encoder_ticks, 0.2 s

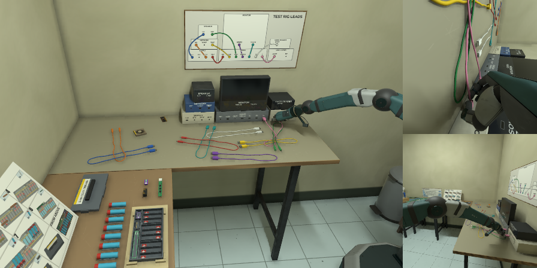R joints 54 73 48 4 -66, 529 -687 842, -15 -73 -67, 99 -12 -8, 0, tips 17 36 106, 18 57 108, 7 43 74. Torso joints 606. Base. Camera 1173 760 1633, -10 -85 -51, -99 11 2
2662,2878,2598,2097,1302,0,17,36,106,18,57,108,7,43,74,606,0,0,2048

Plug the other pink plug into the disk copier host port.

2662,2878,2597,2097,1302,0,17,35,105,18,56,107,7,44,74,606,0,0,2048
